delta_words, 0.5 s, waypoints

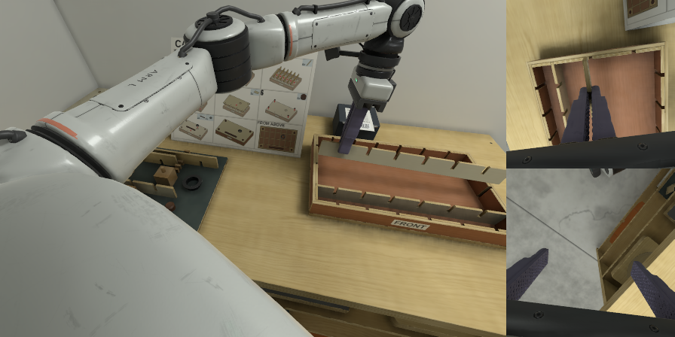R 451 302 -124, 0 100 0, -28 0 96, 128. L 216 343 404, -7 99 -13, 20 14 97, 5. Base. Head 41 46. Camera 462, 0 72 69, 100 0 0

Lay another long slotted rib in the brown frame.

R left 1 up 1 tipaway 0 L down 8 away 2 tipright 1 close 5 B500500500
